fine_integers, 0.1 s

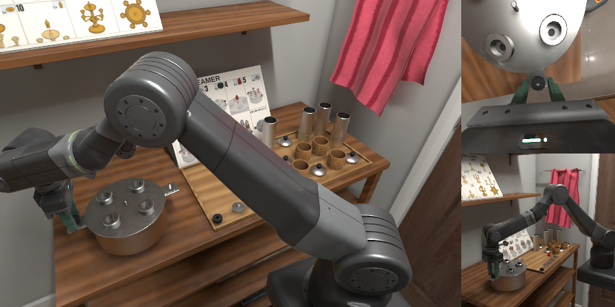R 445 542 121, 0 0 -100, -100 2 0, 39. Base. Camera -124 322 703, 73 -27 -63, -35 -94 -1
44516,54203,12081,21971,-22450,-20,3909,0,0,0

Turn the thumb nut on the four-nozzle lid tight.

44501,54210,12080,21885,-22525,-22,3909,14,-8,1
